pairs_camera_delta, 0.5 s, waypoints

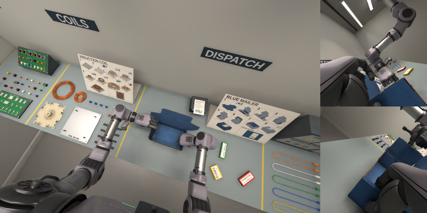R 152 259 852, -9 36 93, -98 -21 -1, 3, tips 15 33 124, 21 52 125, 5 51 124, -11 49 121, -29 52 109. L -34 134 778, 66 44 61, -70 6 71, 29, tips 16 -16 108, 24 -76 110, 5 -44 74, -11 -40 66, -27 -38 59. Base. Camera 1788, 0 -36 -93

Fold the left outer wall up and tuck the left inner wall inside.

R: position x=-3 y=+1 z=+4 rotation rx=+0.0 ry=-0.3 rz=+0.1 grip=-3 thumb thumb_x=+2 thumb_y=+31 thumb_z=-13 index index_x=-2 index_y=-18 index_z=-9 middle middle_x=+0 middle_y=-6 middle_z=-3 ring ring_x=+0 ring_y=-4 ring_z=-2 little little_x=-1 little_y=+0 little_z=+0 | L: position x=+39 y=+13 z=-6 rotation rx=-0.3 ry=+0.7 rz=-0.3 grip=-1 thumb thumb_x=-1 thumb_y=+0 thumb_z=+0 index index_x=+1 index_y=+0 index_z=+0 middle middle_x=+0 middle_y=+0 middle_z=+0 ring ring_x=+0 ring_y=+0 ring_z=+0 little little_x=+0 little_y=+1 little_z=+0 | base forward=+0 left=+0 turn_left=+0.0
